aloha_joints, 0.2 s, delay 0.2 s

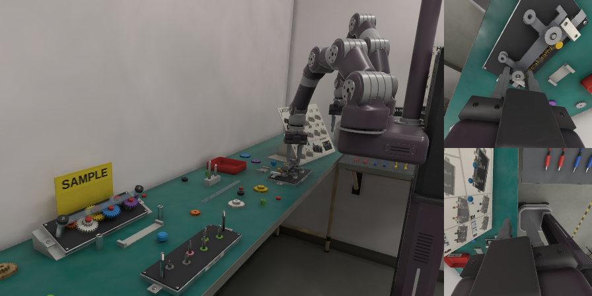R joints 56 29 7 126 -1 18 24, 238 -452 177, 0 0 -100, -98 -18 0, 31. L joints -51 50 31 62 0 36 166, 359 -177 68, 0 1 -100, 90 43 0, 35. Torso joints 779. Base. Camera -48 1174 450, 48 -84 -24, -86 -51 4
[-0.886, 0.881, 0.547, 1.089, -0.008, 0.626, 2.904, 0.37, 0.972, 0.511, 0.124, 2.196, -0.013, 0.309, 0.427, 0.33, 0.779, 0.000, 0.000, 0.000]

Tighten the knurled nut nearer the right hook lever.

[-0.886, 0.881, 0.547, 1.089, -0.009, 0.627, 2.868, 0.00, 0.973, 0.510, 0.124, 2.197, -0.013, 0.309, 0.426, 0.33, 0.779, 0.000, 0.000, 0.000]
